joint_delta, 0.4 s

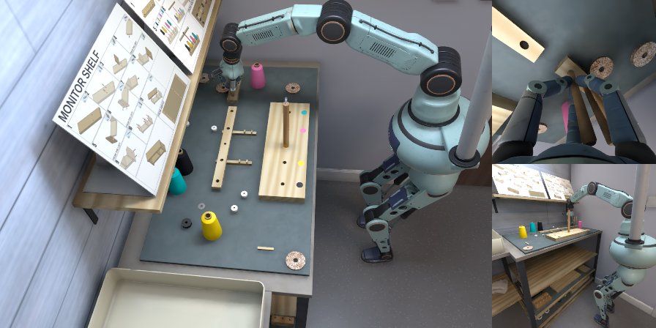R joints 11 53 52 -6 60 71, 673 -159 942, 12 -13 -98, 17 -97 15, 6, tips 0 -11 146, 10 5 146, -9 5 146. Torso joints 283. Base. Camera 463 1076 2053, 9 -61 -79, -100 -6 -8

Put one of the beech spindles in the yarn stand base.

R500443566507490480494t500513493i482490488m518490488
